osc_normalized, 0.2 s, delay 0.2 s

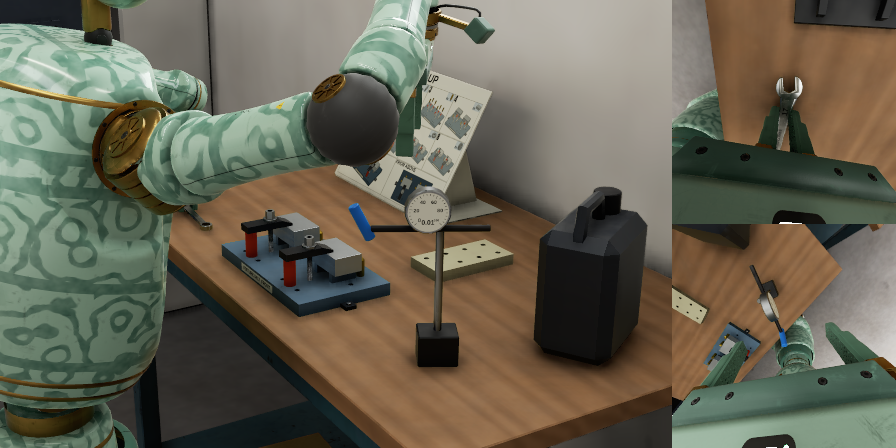R 396 -333 333, -1 0 -100, -61 -79 0, 110. L 382 398 16, 0 1 -100, 100 -9 0, 15. Base. Camera -329 -1454 716, 45 82 -35, 87 -49 -1

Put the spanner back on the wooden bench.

[0.000, 0.000, 0.000, 0.000, 0.000, 0.000, -1.00, -0.001, 0.003, -0.003, 0.000, 0.000, 0.000, 1.00, 0.000, 0.000, 0.000]
